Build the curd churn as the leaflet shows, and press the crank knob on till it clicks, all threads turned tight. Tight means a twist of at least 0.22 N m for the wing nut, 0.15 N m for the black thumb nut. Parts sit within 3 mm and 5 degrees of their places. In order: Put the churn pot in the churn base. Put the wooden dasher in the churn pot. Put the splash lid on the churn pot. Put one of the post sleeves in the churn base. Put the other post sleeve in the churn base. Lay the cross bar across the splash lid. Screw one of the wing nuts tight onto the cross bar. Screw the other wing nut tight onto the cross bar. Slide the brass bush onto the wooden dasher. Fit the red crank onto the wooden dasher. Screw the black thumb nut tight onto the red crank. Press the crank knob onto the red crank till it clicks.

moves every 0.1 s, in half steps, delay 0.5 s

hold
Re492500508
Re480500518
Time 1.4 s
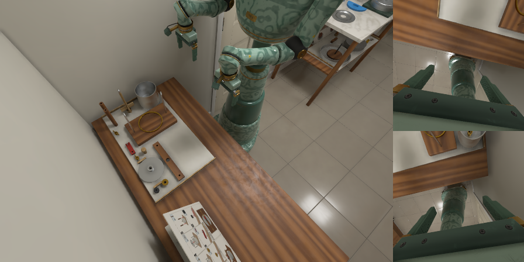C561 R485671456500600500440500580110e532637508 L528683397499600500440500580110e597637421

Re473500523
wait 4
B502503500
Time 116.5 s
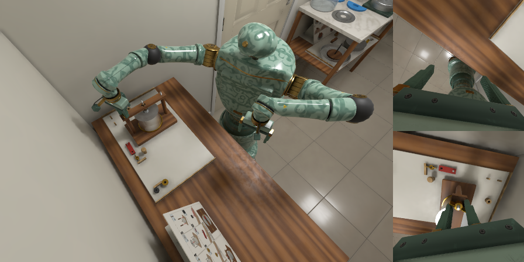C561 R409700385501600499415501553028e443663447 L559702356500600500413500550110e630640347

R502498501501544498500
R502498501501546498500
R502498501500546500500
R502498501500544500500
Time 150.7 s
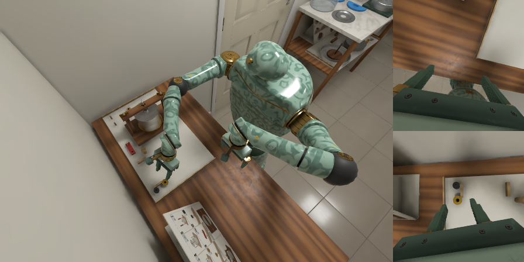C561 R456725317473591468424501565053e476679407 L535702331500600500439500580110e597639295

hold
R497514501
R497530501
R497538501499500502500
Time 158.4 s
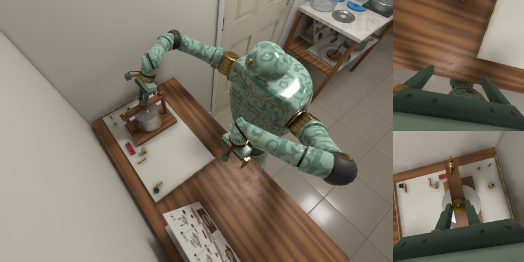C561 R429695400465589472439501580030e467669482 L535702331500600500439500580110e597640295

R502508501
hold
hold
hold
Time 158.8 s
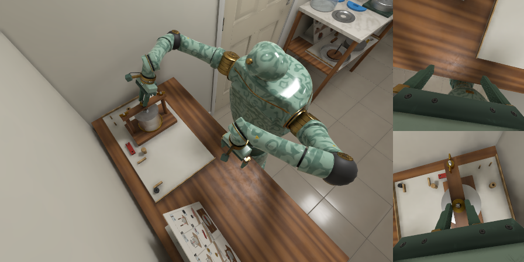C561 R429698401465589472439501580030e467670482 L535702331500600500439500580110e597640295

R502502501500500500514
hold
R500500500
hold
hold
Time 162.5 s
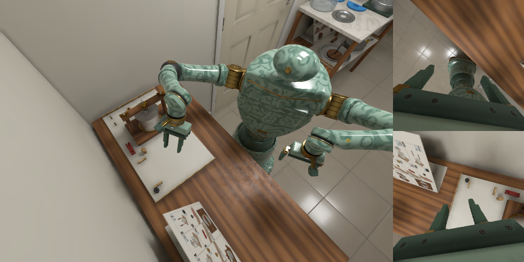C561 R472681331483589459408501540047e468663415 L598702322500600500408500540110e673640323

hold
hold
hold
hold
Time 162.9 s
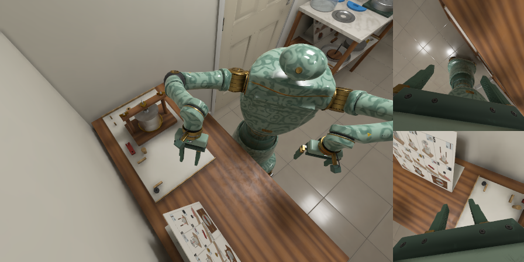C561 R489681317488589457404500527047e473663401 L615702325500600500404500527110e687640334

hold
hold
R500506500 L500506500
R501518498e496524494 L500518500e500518494
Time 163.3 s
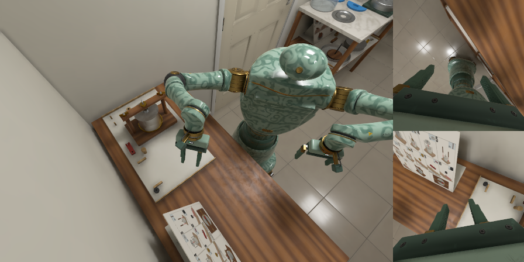C561 R490681316489589456403501526047e473663401 L616702326500600500403500526110e688640335

R499534497e494542489 L501532498e500534489
R499546497e491552490 L500544496e499542487
R501552498502500501500e490554492 L499552497502500501500e498544484
R500546500e491550490 L501546503e500542485
R500536500e492542492 L502536501e500536489
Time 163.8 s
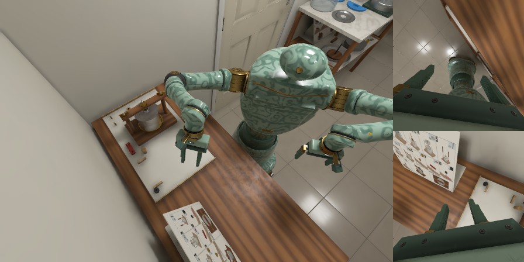C561 R490681316489589456403501526047e473663401 L616703325500600500403500526110e687640335

R499534502e493540495 L500534500e498536488
R501536503e492542494 L499536502e499538487
R502532501e492540492 L501532503e500534489
R502530501e493536495 L502530501e499532491
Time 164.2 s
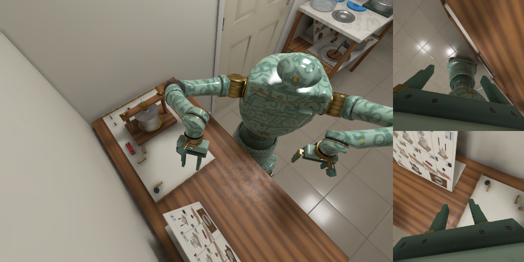C561 R490692315489590457403500526047e471674399 L616712325500600501403500526110e687649332

R501532503e493538495 L501534503e498534488
R499532502e493540495 L501534503e498534488
R501530503e493538495 L499530502e499532491
R502522505498500499500e494538493 L501524503498500499500e499532493
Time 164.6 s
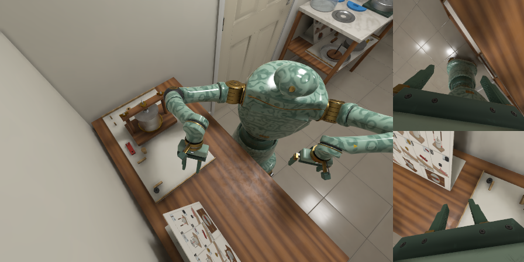C561 R490700315489590457403500526047e470684397 L616721325500600501403500526110e688657329

R500512504e496530494 L502514505e502524496
R500500504
hold
hold
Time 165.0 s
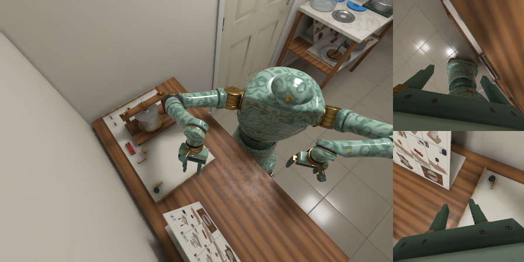C561 R490708315489590457403500526047e468692396 L616729325500600501403500526110e688664327

hold
hold
R478490506504494500500
R453484513509488499500
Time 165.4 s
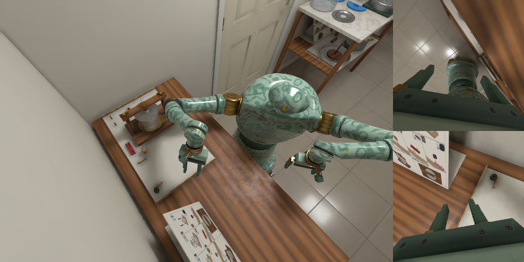C561 R490711316489589456403501526047e467698395 L616732325500600500403500526110e688669326

R430494518514482497500
R410510523520474498500
R395520528525470497500
R389526532526468500500
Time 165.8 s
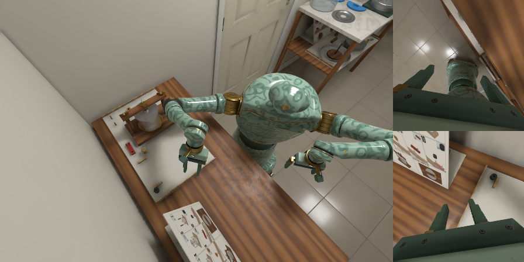C561 R490711316489589456403501526047e467698395 L616732325501600500403500526110e688669326

R388530540527466503500
R390530547528466505500e506486492 Le498500499
R390528556529466508500e509476495
R393526564527468509500e508476497
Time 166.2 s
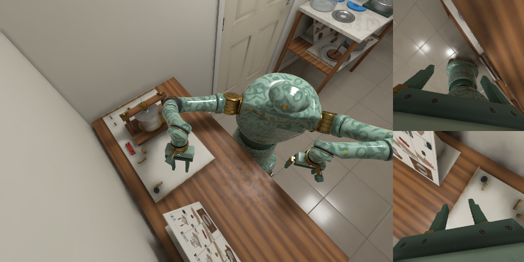C561 R478709319495593463401500515047e466699397 L616732326500600500403500526110e688669326

R396528574526466511500e503482497
R400528580527466513500e502492501
R405528578525468513500
R414528573522470514500
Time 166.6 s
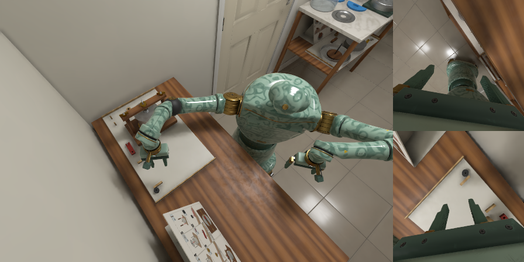C561 R454715327503598483401501489047e467698396 L616732326500600500403500526110e688669326

R429530562518476514500
R443532548512482512500
R462532530510488508500
R477530514507494505500
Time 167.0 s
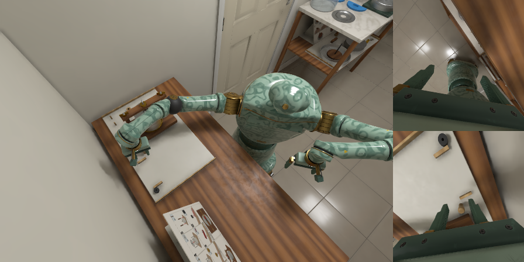C561 R428723343498600505408500461047e468695396 L616732326501600500403500526110e688669326

R490518504503496503500
hold
hold
R501498503
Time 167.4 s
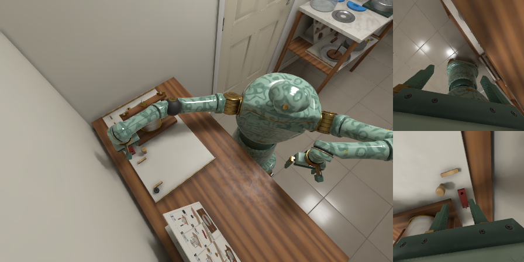C561 R412730357488598517417500444047e466700396 L616732326501600500403500526110e688669326

hold
R497506501
R495520502500502500500
R495532502
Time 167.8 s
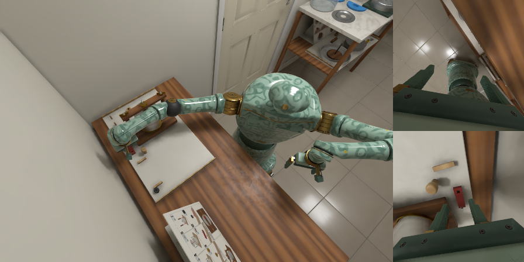C561 R409734358485597519419500441047e466702397 L616732326501600500403500526110e688669326

R494540504
R497538503497500501500
R499534502
R500528500
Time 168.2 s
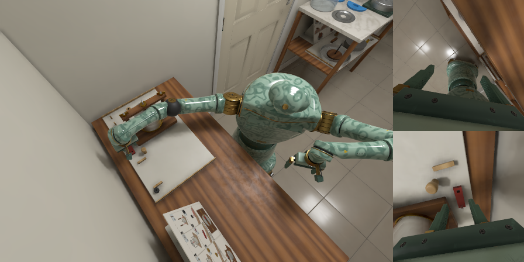C561 R408735359485597519419499441047e466703397 L616732326501600500403500526110e688669326

R500520500
R500512500
hold
hold
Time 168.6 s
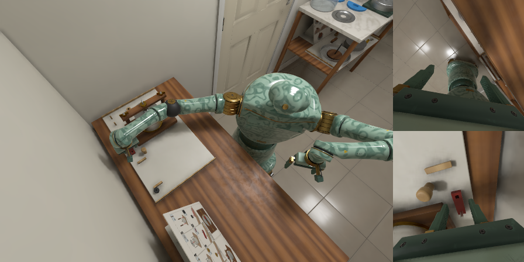C561 R407743359485597519419499442047e465706399 L616732326501600500403500526110e688669326

R502498501500500500460
R502498501500500500460
R501500503500500500467
hold
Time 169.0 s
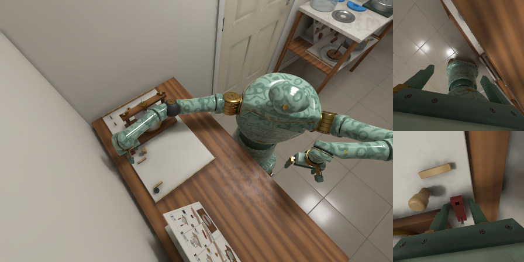C561 R407748359485597519419499442047e464708400 L616732326501600500403500526110e688669326

hold
hold
R508476497
R518454492500502500500
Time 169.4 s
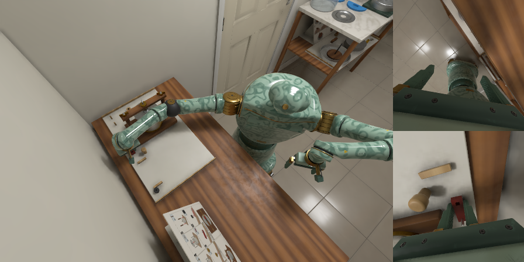C561 R407748359485597519419499442024e464708400 L616732326501600500403500526110e688669326

R540446482498508499500
R562448471496518498500
R581452462493530495500
R594456457490540494500e507460503 Le500500500
R600458453488544493500e510452502
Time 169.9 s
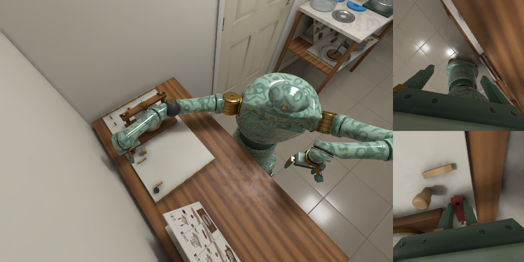C561 R408745358485597518419498442023e464708400 L616732326501600500403501526110e688669326

R602460453488546493500
R602462453487546495500
R600462453487544495500
R592464456488542497500
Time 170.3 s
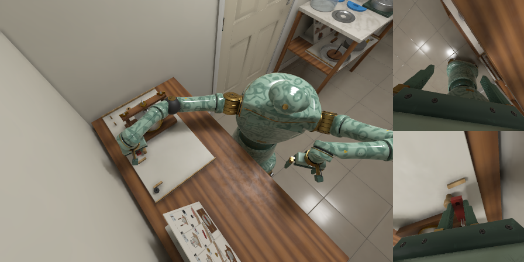C561 R423734351489598516410498457023e465703401 L616732326501600500403501526110e688669326

R584466459490538498500
R573472465490532498500
R559476472492526499500
R545482480494522500500
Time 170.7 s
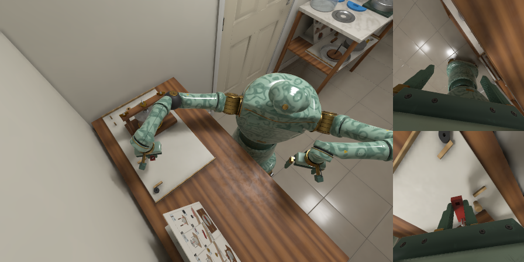C561 R445726341497600509401498490023e467694402 L616732325501600500403501526110e688669326

R533486483496516500500
R518492492
R507496499498502499500
hold
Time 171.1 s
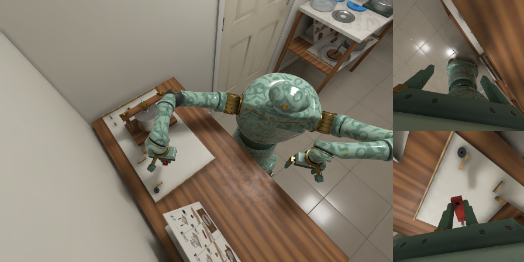C561 R462719333499600502401499517023e469688400 L616732325501600500403501526110e688669326

hold
L502498501
R499494502 L501494503
R501484503e500492500 L501486503e501486507
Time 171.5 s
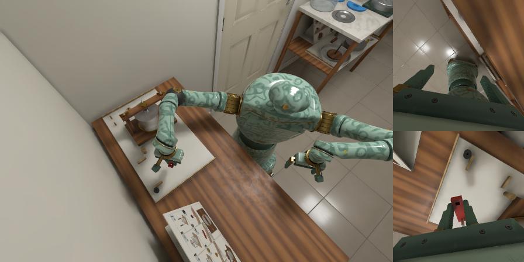C561 R468717330499600499403499526023e471685399 L616732325501600500403500526110e688669326

R501474503e502482501 L501476503e501476509
R502468505e505468504 L500468504e500468511
R500462504499500502500e508460506 L500462504497500501500e501464513
R501454503e509456504 L501456503e502460516
R502448501498500499500e513452501 L502450501e499456517
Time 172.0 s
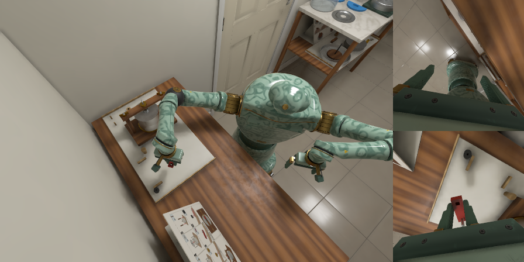C561 R468716330500600499403500526023e471684399 L616732326501600500403500526110e688669326

R502448501e513450501 L501448503e499454517
R501452503e513452501 L501452503e498456514
R501456503e510456502 L500458500e499458513
R500460500e511458500 L500460500e497460512
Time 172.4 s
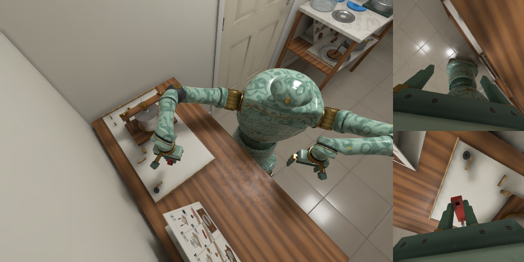C561 R468709330499600499404499526023e472678399 L616725326500600499403500526110e688662329

R500458500e511456500 L500458500e499460513
R501460503e508460501 L501462503e500462511
R501458503e509458499 L501460503e500460511
R499456502e511456500 L502456501e499458513
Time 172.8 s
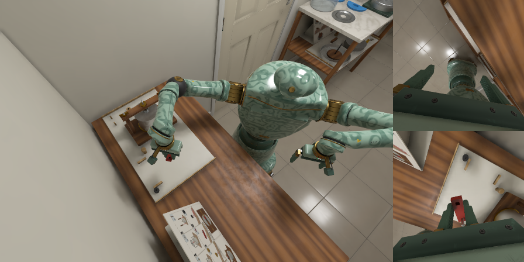C561 R468698330500600498403500526023e475667399 L616714326500600499403500526110e688652332

R500458500e511456500 L500458500e497458512
R502458501e512458498 L500458500e497458512
R502460501e510462498 L501460503e498462510
R500462500e510462498 L501462503e499464508
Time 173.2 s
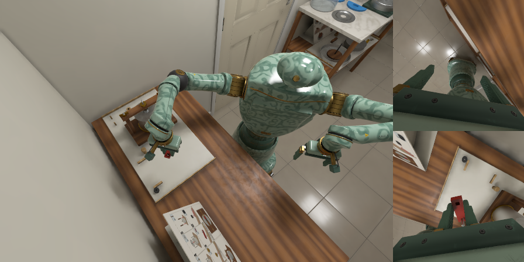C561 R468689330500600498404500526023e477658399 L616705326500600499403500526110e688643335

R500460500e509460499 L500462500e499462508
R501458503e509460499 L500460500e498460510
R502460501e510460498 L500460500e498460510
R500460500e510462496 L502460501e499462508
